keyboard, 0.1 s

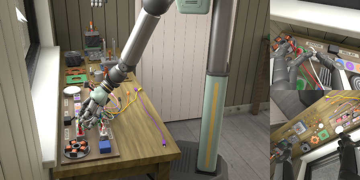R -189 232 1641, 0 100 0, -24 0 -97, 126, tips 0 -75 145, 23 74 147, 0 74 147, -23 74 147. L -231 605 1038, -67 66 -34, -42 3 91, 6, tips 0 11 144, 23 -76 145, 0 -13 146, -23 -77 145. Base. Camera 686, 0 43 90, 100 1 0

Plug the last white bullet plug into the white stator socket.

L> a1 f2 w1 x6
